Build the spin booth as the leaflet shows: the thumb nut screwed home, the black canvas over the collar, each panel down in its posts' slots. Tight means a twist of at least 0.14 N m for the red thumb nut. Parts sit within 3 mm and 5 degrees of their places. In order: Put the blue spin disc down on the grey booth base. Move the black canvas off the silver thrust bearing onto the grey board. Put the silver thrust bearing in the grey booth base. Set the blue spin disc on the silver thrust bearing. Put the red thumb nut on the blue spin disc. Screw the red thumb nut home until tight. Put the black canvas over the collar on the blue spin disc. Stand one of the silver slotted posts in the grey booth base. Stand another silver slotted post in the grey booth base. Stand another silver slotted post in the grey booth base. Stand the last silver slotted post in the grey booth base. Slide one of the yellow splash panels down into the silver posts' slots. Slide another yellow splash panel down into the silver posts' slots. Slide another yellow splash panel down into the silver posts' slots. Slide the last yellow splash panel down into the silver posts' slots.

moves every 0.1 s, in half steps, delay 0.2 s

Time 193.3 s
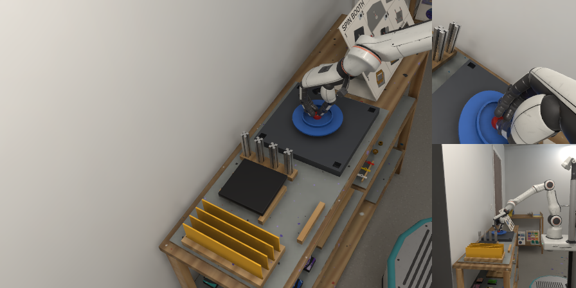C548 R546767518501600499421501561001t518558673i533578675m509583677r486559581l469559573e657656459

hold
R504522499499504498500t509523491r499501499
hold
hold
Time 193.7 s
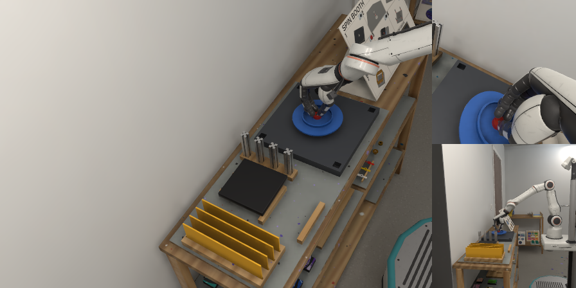C548 R545767518501600500431501572001t515557673i533577675m509583677r486560580l469559573e656657459

R504524499498518499500
R504524499498542499500
R504524499499556498500
R504522499501548496500
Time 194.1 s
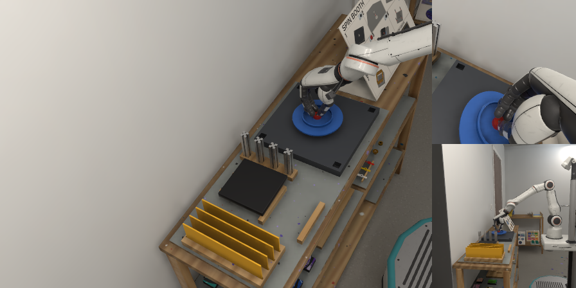C548 R545767518501600499435501576001t514558673i533577675m509583677r485561580l469559572e655657459

R506522500501526496500
hold
hold
R506508500i499497498
